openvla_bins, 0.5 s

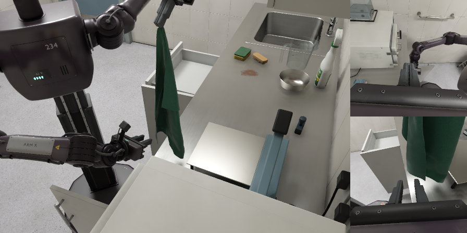R -107 84 1002, 50 -15 85, 83 36 -42, 24. L -40 -249 734, -40 91 -8, -85 -34 41, 0. Camera 1788, -4 -72 -69

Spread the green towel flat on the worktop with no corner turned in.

149 136 121 129 135 133 84 128 128 128 128 128 128 0
